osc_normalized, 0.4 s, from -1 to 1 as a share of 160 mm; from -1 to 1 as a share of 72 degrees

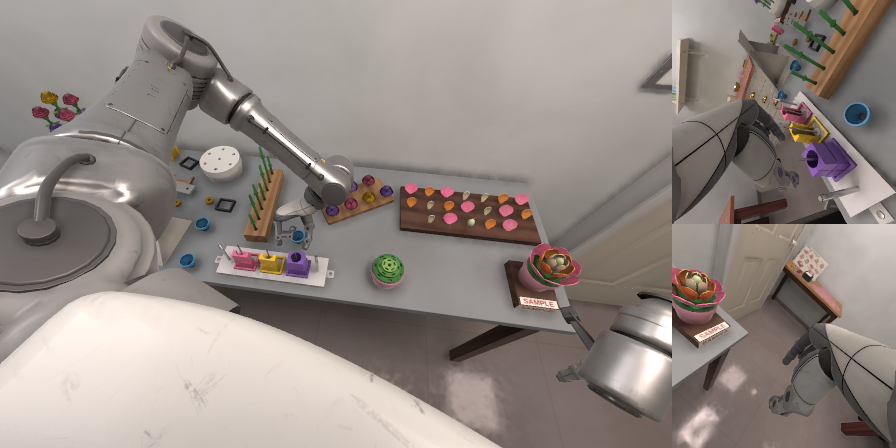R 383 -350 201, 0 0 -100, 50 -87 0, 36, tips 13 15 134, 16 86 136, 7 47 80, -11 43 71. L 390 310 151, -45 -16 -88, 31 -95 1, 35, tips 13 -15 134, 16 -86 135, 7 -47 80, -11 -43 71. Base. Head 28 56. Camera 118 34 786, 49 26 -83, 47 -88 0

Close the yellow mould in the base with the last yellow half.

[0.001, -0.005, -0.002, 0.000, 0.000, 0.000, 0.31, 0.000, 0.000, 0.000, 0.000, 0.000, 0.000, 0.000, 0.000, 0.000, 0.000, 0.000, 0.000, 0.004, -0.005, 0.370, 0.000, 0.000, 0.000, 0.33, 0.000, 0.000, 0.000, 0.000, 0.000, 0.000, 0.000, 0.000, 0.000, 0.000, 0.000, 0.000, 0.000, 0.000, 0.000, 0.000, 0.000]
